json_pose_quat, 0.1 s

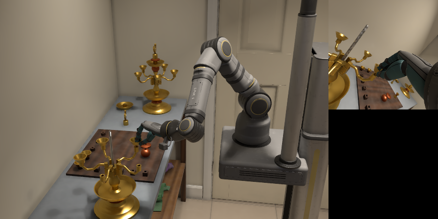R 443 256 231, 55 -17 -82, 69 -47 56, 0, tips 13 33 105, 21 45 106, 5 46 105. Base. Camera 146 1336 857, 17 -89 -42, -98 -18 -2
{"arm": {"position": [0.443, 0.256, 0.231], "rotation": [0.217, 0.832, 0.467, 0.209], "gripper": 0.000, "thumb": [0.013, 0.033, 0.105], "index": [0.021, 0.045, 0.106], "middle": [0.005, 0.046, 0.105]}, "base": [0.000, 0.000, 0.000]}

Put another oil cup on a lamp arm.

{"arm": {"position": [0.443, 0.256, 0.224], "thumb": [0.015, 0.045, 0.101], "index": [0.019, 0.039, 0.104], "middle": [0.005, 0.041, 0.103]}}
